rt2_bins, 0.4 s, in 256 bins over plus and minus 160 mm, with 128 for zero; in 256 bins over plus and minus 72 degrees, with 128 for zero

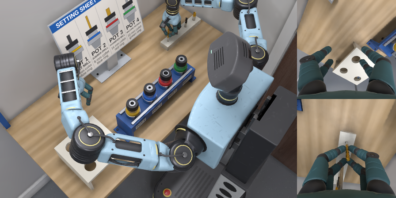R 519 -365 83, 0 0 -100, 99 12 0, 4, tips 18 -8 130, 19 12 131, -19 7 131, -19 -5 131. L 537 229 203, 0 0 -100, -83 -56 0, 70, tips 19 43 131, 19 -43 131, -19 -43 131, -19 43 131. Base. Camera -91 585 1301, 32 -41 -86, -78 -62 0

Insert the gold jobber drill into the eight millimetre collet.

0 128 128 134 128 128 128 255 128 134 124 128 119 122 128 119 122 128 137 122 128 128 128 128 128 128 96 128 128 128 128 128 128 128 128 128 128 128 128 128 128 128
